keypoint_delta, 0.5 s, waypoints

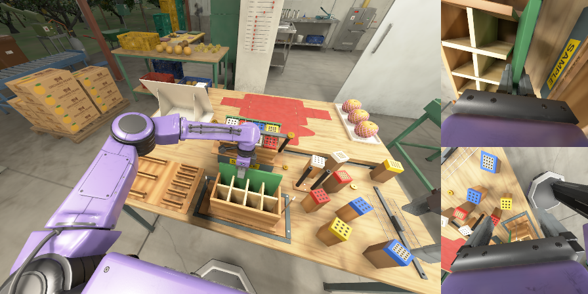R 427 354 87, -1 100 0, -55 0 -84, 94. L 90 543 354, -2 99 -12, 26 12 96, 14. Base. Head 13 47. Camera 676, 0 73 69, 100 0 0

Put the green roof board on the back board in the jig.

R500500500500500500499499500 L497517474501498513508506540 B500500499
